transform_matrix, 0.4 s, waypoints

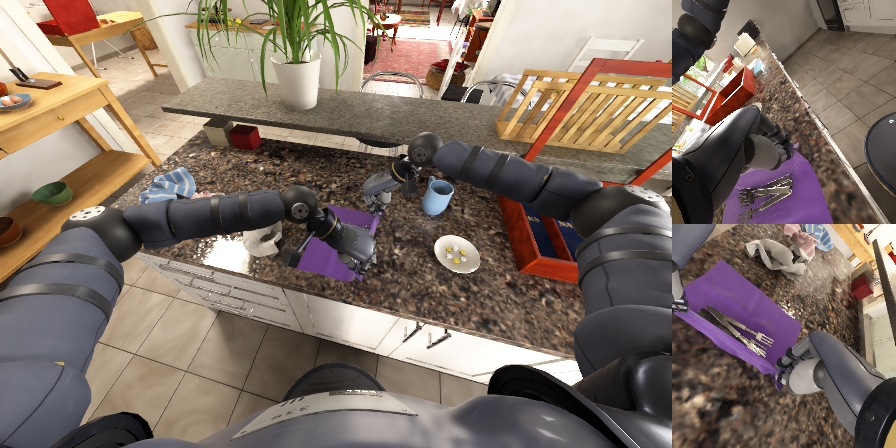R 546 -167 54, -7 -13 -99, 41 90 -15, 0, tips 14 40 124, 23 49 125, 3 48 126, -13 47 122, -28 48 109. L 362 -88 56, -6 -16 -98, 36 92 -17, 0, tips 13 -39 125, 20 -50 125, 3 -48 125, -13 -48 122, -27 -49 109. Base. Head -6 52. Camera 125 -8 543, 62 -6 -78, -10 -100 0
right matrix: -0.912 0.405 -0.066 0.546 0.411 0.902 -0.134 -0.167 0.005 -0.149 -0.989 0.054; gripper: 0.000; thumb: 0.014 0.040 0.124; index: 0.023 0.049 0.125; middle: 0.003 0.048 0.126; ring: -0.013 0.047 0.122; little: -0.028 0.048 0.109
left matrix: -0.933 0.356 -0.058 0.362 0.361 0.918 -0.163 -0.088 -0.005 -0.173 -0.985 0.056; gripper: 0.000; thumb: 0.013 -0.039 0.125; index: 0.020 -0.050 0.125; middle: 0.003 -0.048 0.125; ring: -0.013 -0.048 0.122; little: -0.027 -0.049 0.109
base: 0.000 0.000 0.000
head: -0.099 0.902

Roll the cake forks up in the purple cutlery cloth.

right matrix: -0.915 0.381 -0.130 0.555 0.403 0.871 -0.283 -0.148 0.006 -0.311 -0.950 0.063; thumb: 0.019 0.067 0.111; index: 0.019 0.033 0.118; middle: 0.005 0.040 0.121
left matrix: -0.933 0.344 -0.103 0.368 0.359 0.891 -0.279 -0.068 -0.004 -0.297 -0.955 0.063; thumb: 0.018 -0.069 0.111; index: 0.020 -0.033 0.118; middle: 0.005 -0.041 0.122; ring: -0.013 -0.047 0.122; little: -0.027 -0.050 0.109
head: -0.093 0.902
